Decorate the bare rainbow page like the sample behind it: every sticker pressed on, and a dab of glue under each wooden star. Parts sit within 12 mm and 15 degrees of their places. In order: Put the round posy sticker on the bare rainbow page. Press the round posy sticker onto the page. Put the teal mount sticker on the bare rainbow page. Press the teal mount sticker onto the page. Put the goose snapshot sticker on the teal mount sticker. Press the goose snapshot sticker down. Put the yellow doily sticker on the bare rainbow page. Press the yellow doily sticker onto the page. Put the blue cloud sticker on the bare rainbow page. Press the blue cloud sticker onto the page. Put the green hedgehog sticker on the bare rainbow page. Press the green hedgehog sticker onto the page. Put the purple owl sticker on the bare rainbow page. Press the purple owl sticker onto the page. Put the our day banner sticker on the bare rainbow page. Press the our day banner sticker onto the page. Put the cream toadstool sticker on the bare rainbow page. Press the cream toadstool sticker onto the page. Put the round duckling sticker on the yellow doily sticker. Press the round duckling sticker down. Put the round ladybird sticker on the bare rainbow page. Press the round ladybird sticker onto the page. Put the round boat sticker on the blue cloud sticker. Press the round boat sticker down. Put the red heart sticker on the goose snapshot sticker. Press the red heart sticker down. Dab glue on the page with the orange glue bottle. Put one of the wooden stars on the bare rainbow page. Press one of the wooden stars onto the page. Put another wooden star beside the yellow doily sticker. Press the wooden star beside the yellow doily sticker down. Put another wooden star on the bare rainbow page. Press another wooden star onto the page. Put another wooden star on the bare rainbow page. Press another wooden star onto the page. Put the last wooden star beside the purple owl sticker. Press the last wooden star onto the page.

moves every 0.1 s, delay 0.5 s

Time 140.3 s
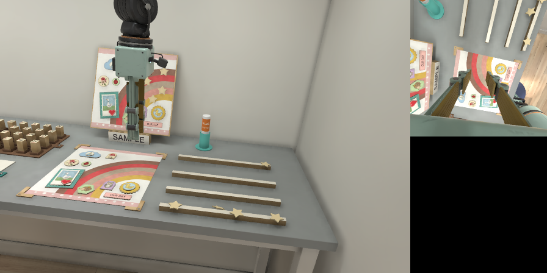C523 R460579446499600499498499400050e405411388

R541493534501502498500
R539493536
R536494539502501498500
R534497541502501498500
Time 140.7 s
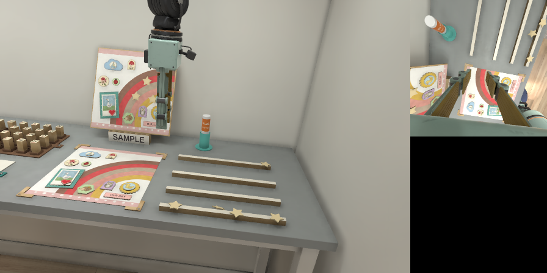C523 R479574459499600499495499400050e414421394

R531500539
R527502536502501498500
R520505527
R513509518502501499500
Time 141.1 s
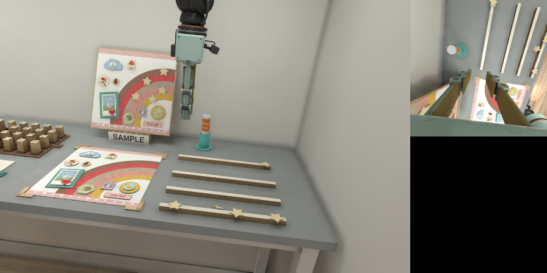C523 R496570474499600498494498400050e423434403

R507510509
R502508503
R500503500501500498500
R500501500
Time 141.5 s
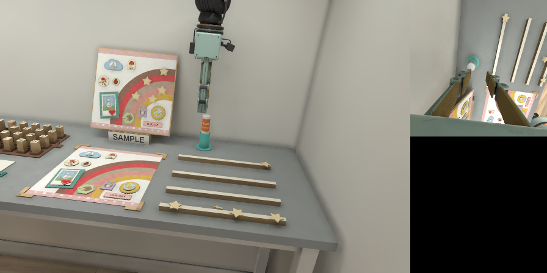C523 R508570490499600499492499400050e430450413

hold
hold
R500507501
R499516502
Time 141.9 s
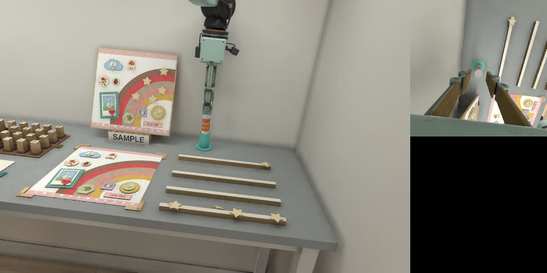C523 R510574494499600500491500400050e431453414

R499525502
R500526501
R501522500
R500514500
